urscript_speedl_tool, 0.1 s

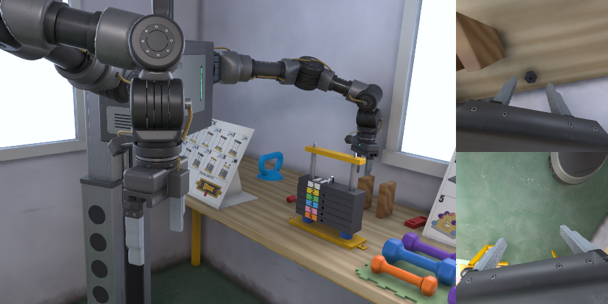R -97 293 592, 0 100 0, 36 0 93, 110. L 516 448 1503, -1 100 0, -27 0 96, 59. Base. Camera 1308, 1 25 97, 100 -3 0

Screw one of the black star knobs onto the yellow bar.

speedl(in_tool([0.000, 0.000, 0.000, 0.00, 0.00, 0.00]), a=5) # right
rq_move(0) # right
speedl(in_tool([-0.012, -0.005, 0.071, 0.00, 0.00, 0.00]), a=5) # left
rq_move(117) # left
set_base([0.000, 0.000, 0.00])
